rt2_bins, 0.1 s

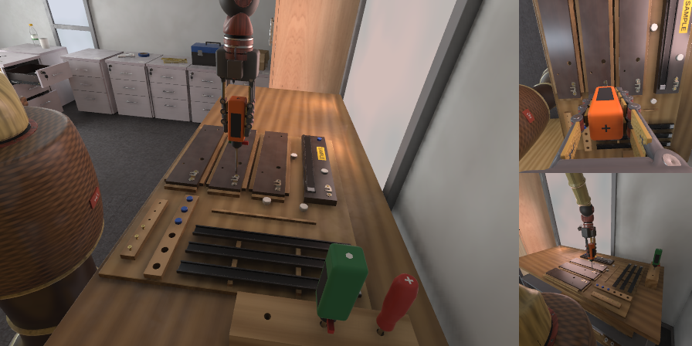R 569 38 193, 0 -1 -100, 96 -28 1, 41. Base. Camera 494 -615 487, 18 81 -55, 98 -17 6

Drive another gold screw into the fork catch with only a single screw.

0 123 124 136 128 128 128 216 128 128 128
